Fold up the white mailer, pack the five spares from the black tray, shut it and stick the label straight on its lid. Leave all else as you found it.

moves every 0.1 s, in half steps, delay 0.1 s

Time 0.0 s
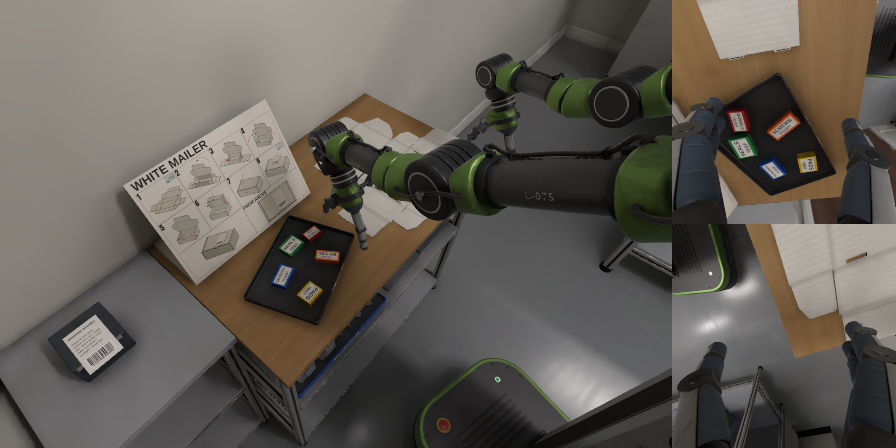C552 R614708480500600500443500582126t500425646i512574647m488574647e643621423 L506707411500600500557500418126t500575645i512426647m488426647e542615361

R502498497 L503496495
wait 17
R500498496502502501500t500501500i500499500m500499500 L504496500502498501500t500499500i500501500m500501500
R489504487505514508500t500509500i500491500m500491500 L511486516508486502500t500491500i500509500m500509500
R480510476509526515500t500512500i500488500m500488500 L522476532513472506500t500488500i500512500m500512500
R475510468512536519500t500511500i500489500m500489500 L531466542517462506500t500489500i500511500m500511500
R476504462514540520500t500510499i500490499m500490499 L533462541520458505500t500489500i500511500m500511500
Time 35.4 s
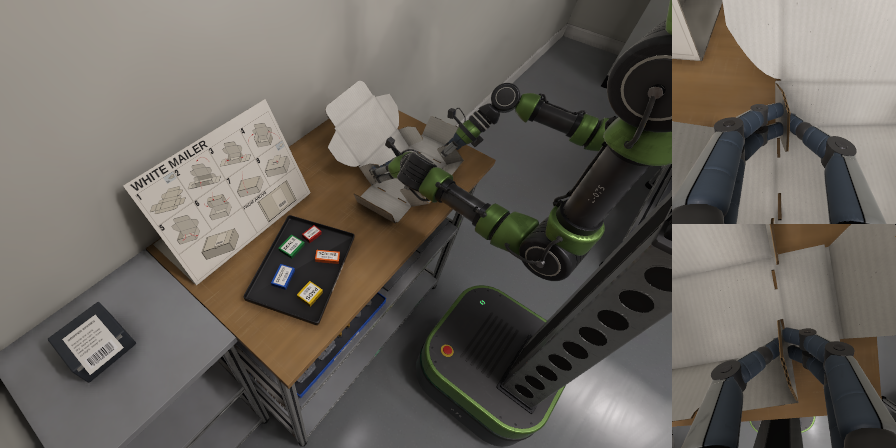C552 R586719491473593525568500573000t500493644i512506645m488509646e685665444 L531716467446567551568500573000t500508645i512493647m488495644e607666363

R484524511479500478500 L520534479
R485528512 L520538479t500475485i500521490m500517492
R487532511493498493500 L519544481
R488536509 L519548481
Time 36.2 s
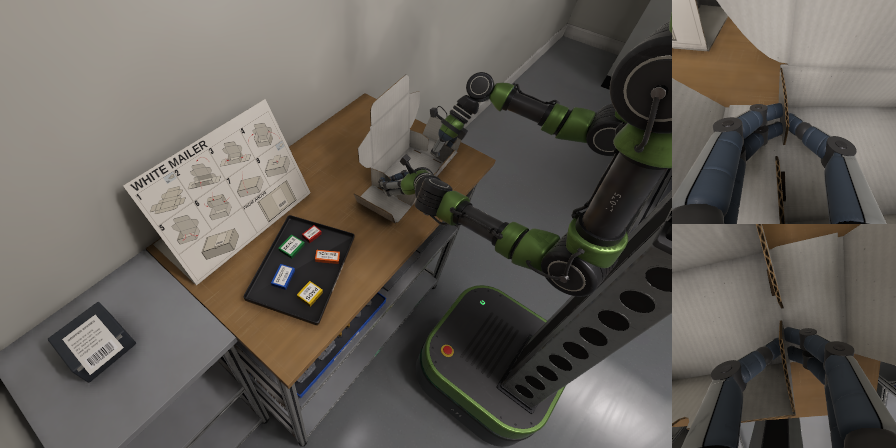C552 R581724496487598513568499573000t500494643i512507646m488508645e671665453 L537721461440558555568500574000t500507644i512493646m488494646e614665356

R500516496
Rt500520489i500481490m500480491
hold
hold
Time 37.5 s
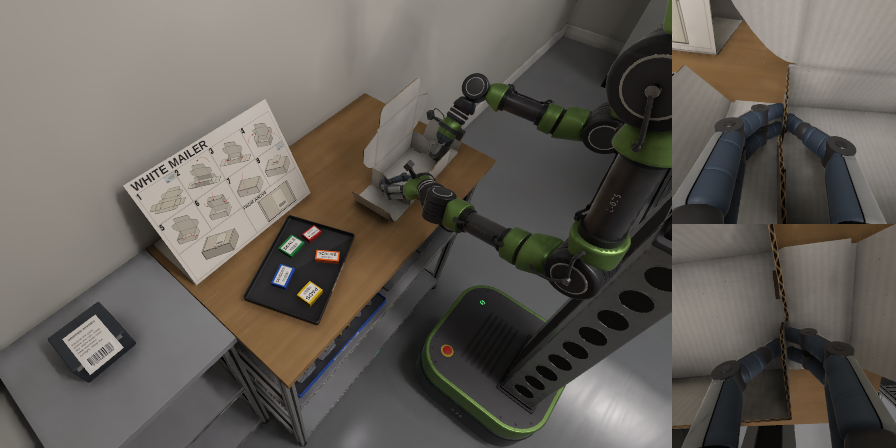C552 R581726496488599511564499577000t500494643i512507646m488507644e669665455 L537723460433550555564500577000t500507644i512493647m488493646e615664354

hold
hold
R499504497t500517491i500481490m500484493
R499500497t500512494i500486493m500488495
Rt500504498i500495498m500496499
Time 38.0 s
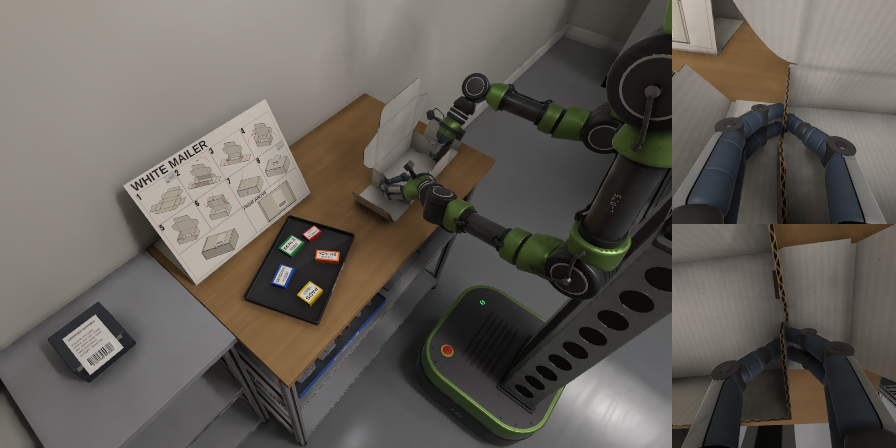C552 R581726496488599511564499577000t500493643i512507646m488507645e669665455 L537723460433550555563499578000t500507644i512493647m488493646e615664354

Rt500499500i500501500m500501500
Rt500499500i500502500m500502500
Rt500498500i500503500m500503500
Rt500496500i500504500m500504500
Rt500490501i500511500m500510501
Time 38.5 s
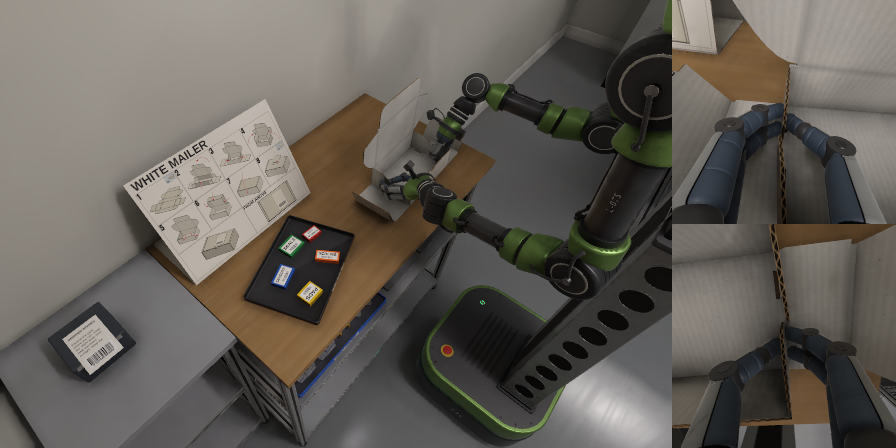C552 R580726496487599511564499577002t500491644i512510647m488510645e670665455 L537723460433550555563499577000t500507644i512493647m488493646e615664354

Ri500509500
R500498500t500493501i500506500m500505501
Rm500502501
R500494500t500495501i500504500m500504501
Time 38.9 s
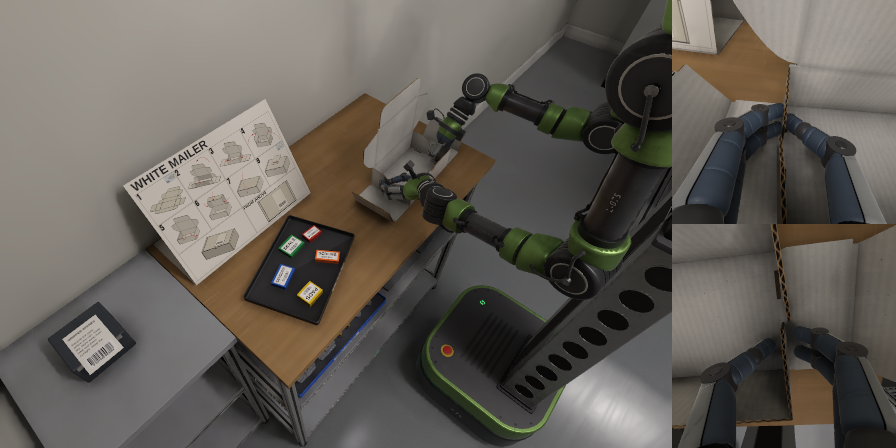C552 R580726496487598511563500577020t500482645i512519647m488519646e670665454 L537723460433550555563499577000t500507644i512493647m488493646e615664354

R501466498t500490501i500509500m500509501
R500434500499498502500t500496500i500504500m500504500
R501406503494496510500t500490500i500510500m500510500
R503394511487496518500t500484500i500516500m500516500
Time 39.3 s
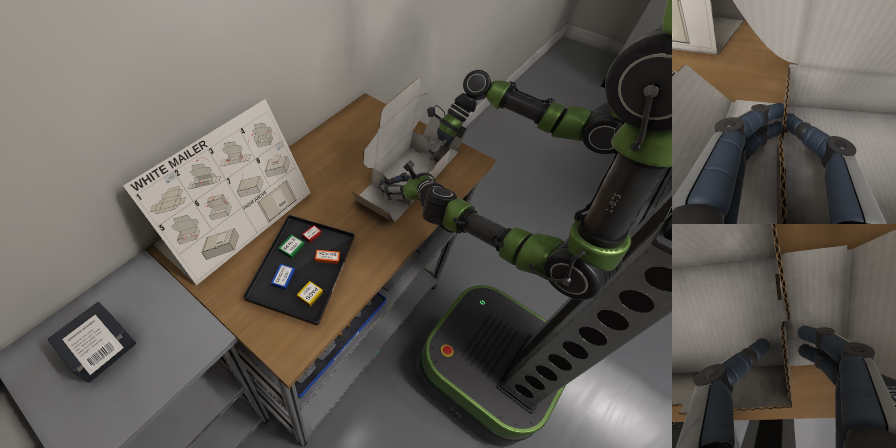C552 R580721496486598511563500578033t500474646i512525647m488524647e670665454 L537723460433550555563499577000t500507644i512493647m488493646e615664354

R508412533478496524500t500477500i500523500m500523500
R511438558472498527500t500480500i500520500m500520500
R514466581468500530500
R515480594465502530500i500506499
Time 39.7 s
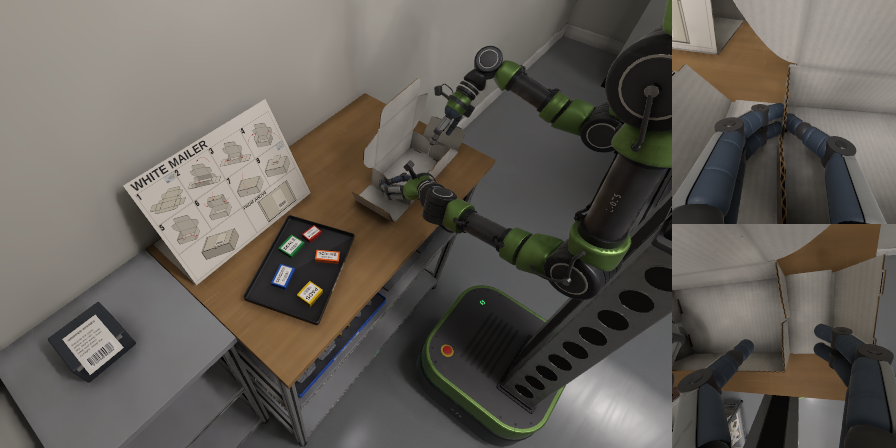C552 R581707500475597501561515578073t500454646i512544647m488544647e669665456 L537723460433550555563499577000t500507644i512493647m488493646e615664354

R518488598465502530500
R519490599464502527500
R516496592464502527500
R512506580466502529500
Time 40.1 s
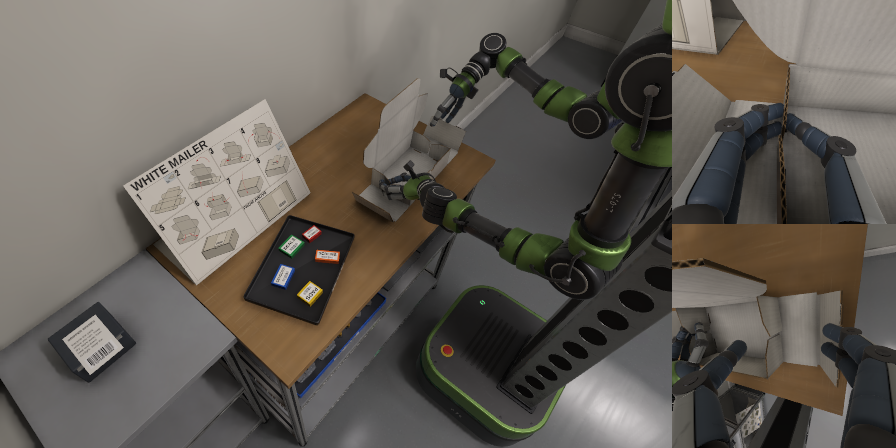C552 R582704515459590482557540572084t500449646i512550646m488550647e665663467 L537723460433550555563499577000t500507644i512493647m488493646e615664354

R499538551472502523500
R487570520481502516500
R477586491
R473584474494500506500
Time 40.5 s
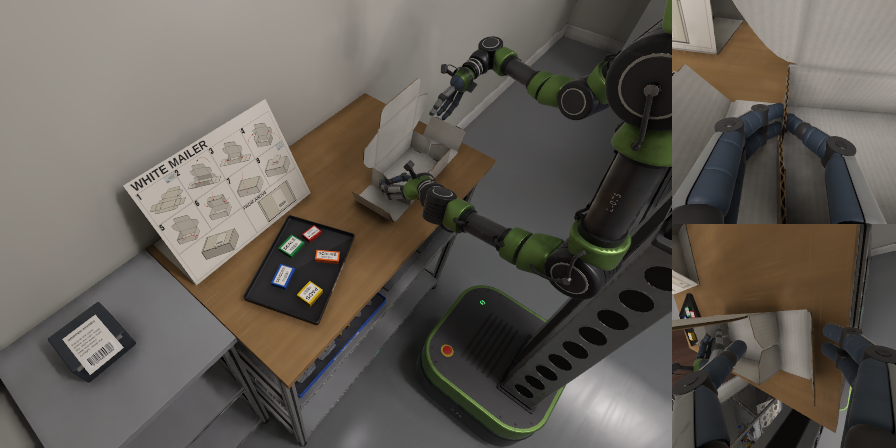C552 R582709525448579468551559563084t500449646i512550646m488550647e661659479 L537723460433550555563499577000t500507644i512493647m488493646e615664354

R469560462
R467530459498502503500
R474500463500504504500 Lt500477486m500519489
R483478473503506507500
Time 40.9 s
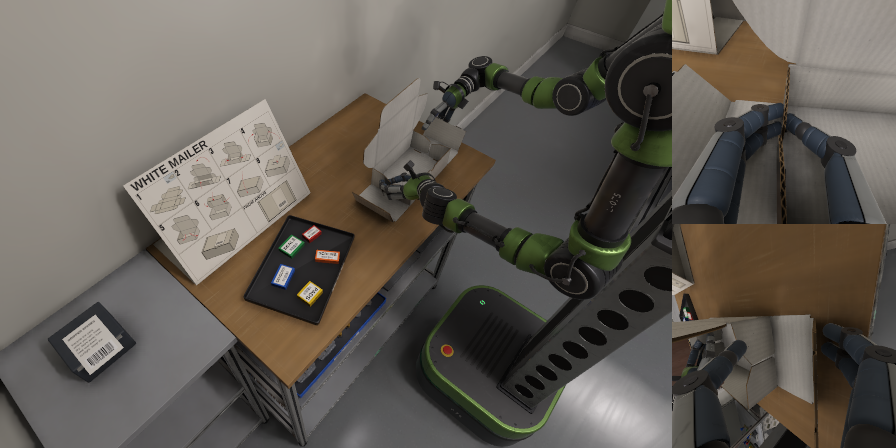C552 R577720520446577466549562561084t500449646i512550646m488550647e659658481 L537723460433550555563499577000t500507644i512493647m488493646e615664354

R489460479506508509500m500499500
R487450478509512512500m500497500
R483440471511516516500m500495500
R476436459512518519500m500493500
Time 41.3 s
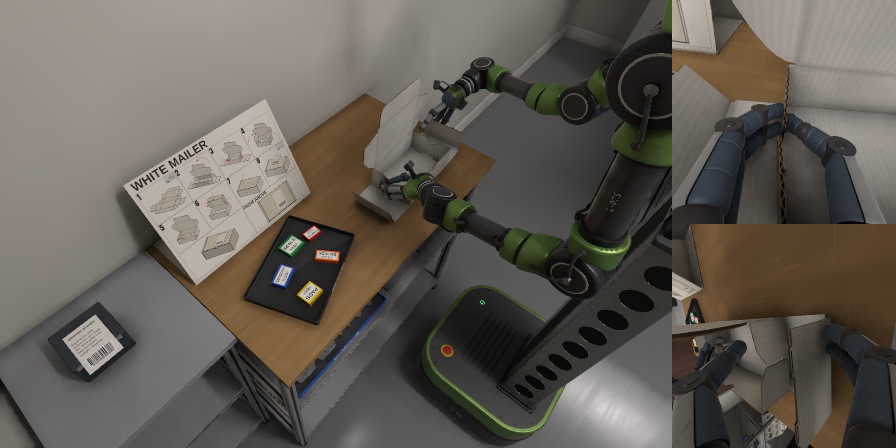C552 R575715517441575470549562561087t500449646i512551646m488555646e662661474 L537723460433550555563499577000t500507644i512493647m488493646e615664354

R469438451514518520500m500491501
R467446447514518520500m500488501
R472462454m500485502
R483480471m500484502
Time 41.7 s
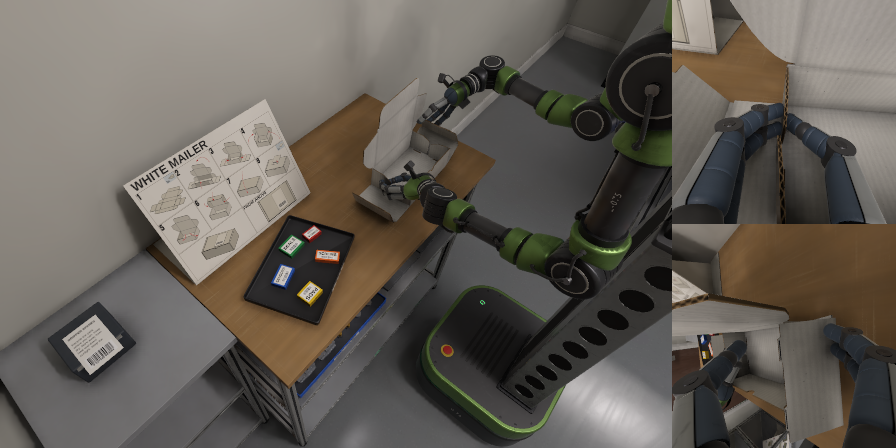C552 R571705511432571483549562561089t500449646i512551646m488559645e668664463 L537723460433550555563499577000t500507644i512493647m488493646e615664354

R502506501496502502500m500486502
R523526528494498499500m500491501
R536538548493494496500
R541540551493492496500m500500501
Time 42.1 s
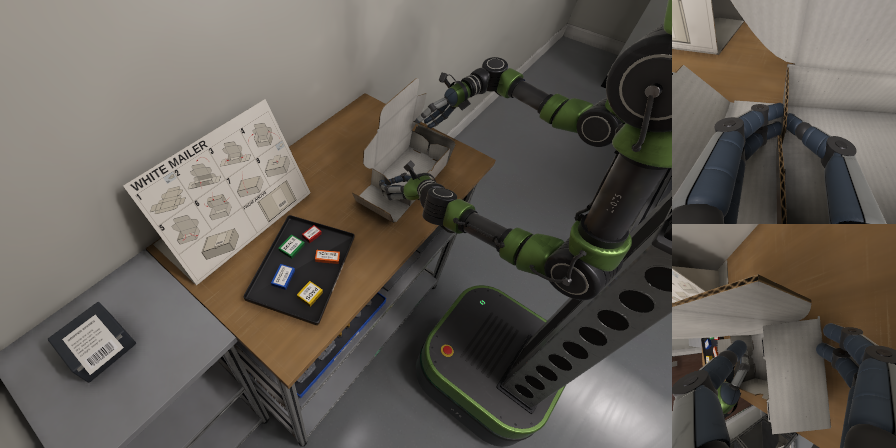C552 R570703510430570486550562561081t500449646i512551646m488542646e669665460 L537723460433550555563499578000t500507644i512493647m488493646e615664354

R531530538m500503501
R520516521497498498500m500504501
Rm500505500
Rm500505499
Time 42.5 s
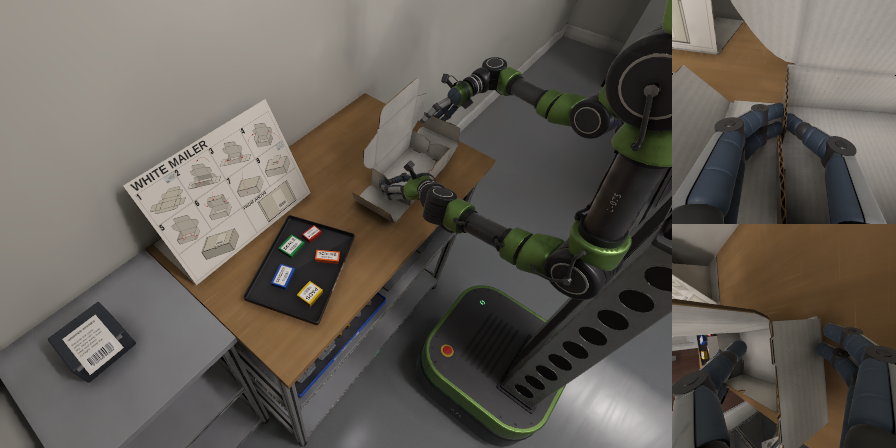C552 R575709516432571481548563561082t500449646i512551646m488545647e667664466 L537723460433550555563499578000t500507644i512493647m488493646e615664354

Rm500504499
R500500500m500503499
R500522504497496498500
R501564510490488494500
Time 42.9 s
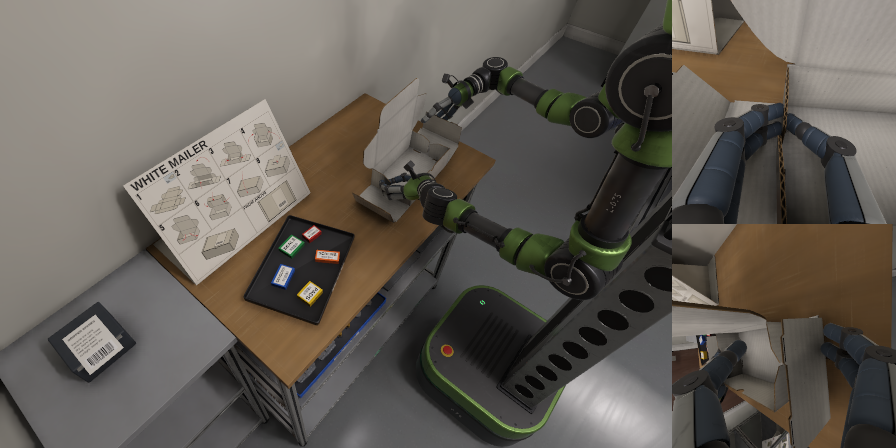C552 R576709516432571481549563560084t500449646i512551646m488549647e667663466 L537723460433550555563499578000t500507644i512493647m488493646e615664354

R497578505489488495500
R489558491492496505500
R481524474499510513500t500495500i500504500m500505500
R478496463508520521500
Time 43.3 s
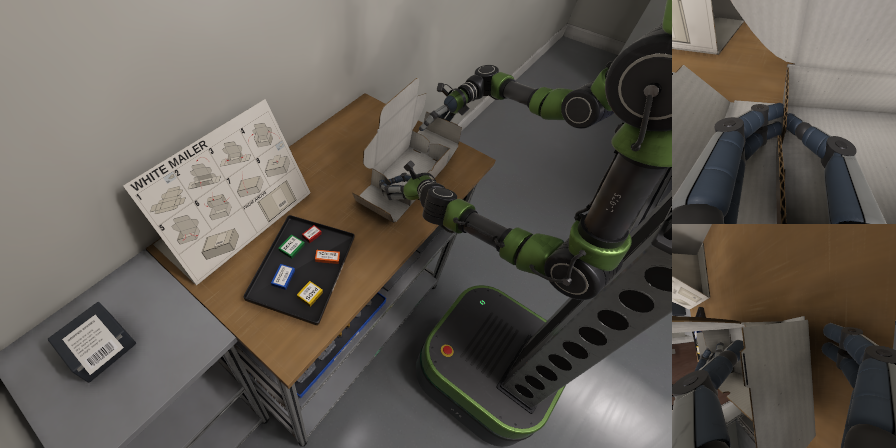C552 R575719517434571474547565560085t500449646i512551646m488550646e663661473 L537723460433550555563499578000t500507644i512493647m488493646e615664354

R478476459510524525500
R481464462507524527500
R482458468503524530500
R484458472497524531500
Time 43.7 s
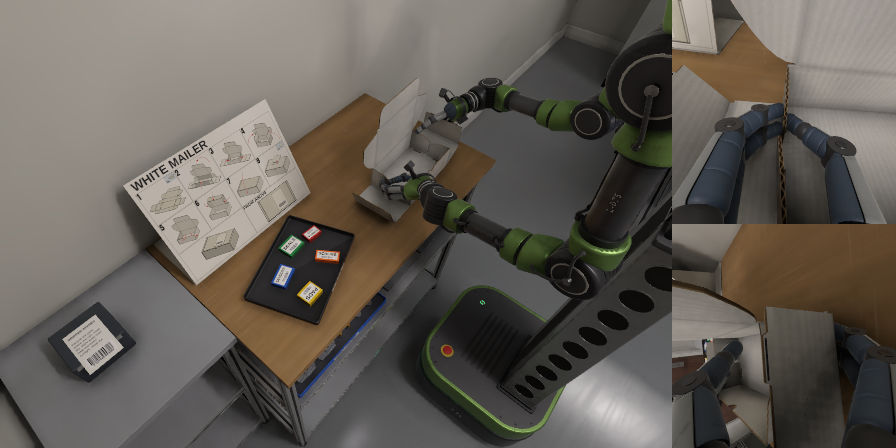C552 R571717511423563485545569557093t500444646i512554646m488555646e668664464 L537723460433550555563499578000t500507644i512493647m488493646e615664354

R484464472495524532500
R483470473496524530500
R485478474495522527500t500501500i500498501m500497501
R487486478494518525500t500507500i500493501m500491501
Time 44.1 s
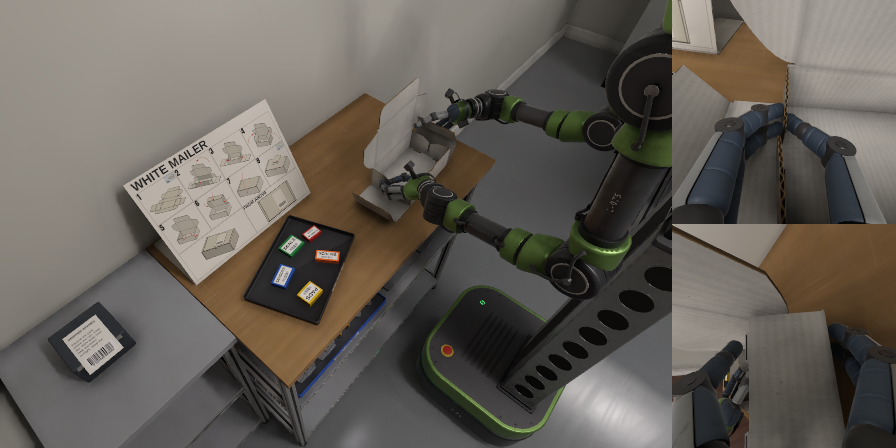C552 R568710507413549495540577550095t500444646i512555646m488558646e673665455 L537723460433550555563499578000t500507644i512493647m488493646e615664354

R492494486493512519500t500512501i500490501m500487502
R497502493492506514500t500517500i500486500m500482501
R500506500t500507500i500494500m500490501
R501508503t500503499i500495499m500490500
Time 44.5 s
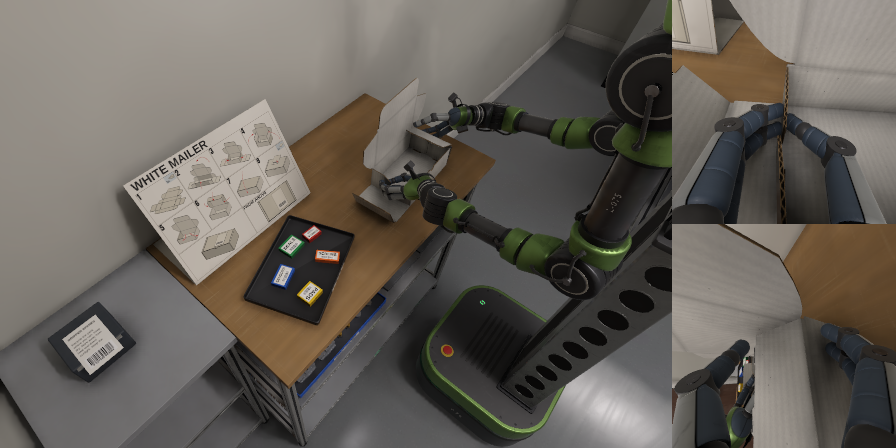C552 R567709505408539501535583544077t500455646i512546647m488552647e675666453 L537723460433550555563499578000t500507644i512493647m488493646e615664354

R503508502i500499500
R503510502t500503499i500496499m500489499
R502510501503500499500
R500510500506500494500i500497500m500492500
